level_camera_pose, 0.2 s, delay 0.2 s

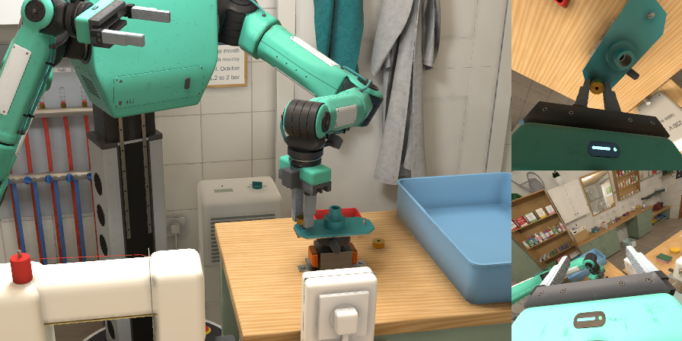R -187 229 1273, 96 7 -26, -27 17 -95, 110. L 95 616 1296, -1 100 -1, 56 0 -83, 26. Base. Camera 733, 0 37 93, 100 0 0
R453557568596507474473517405110 L524654574499600499556500417026 B500500500

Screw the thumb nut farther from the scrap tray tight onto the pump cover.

L524656574499600499556500417000
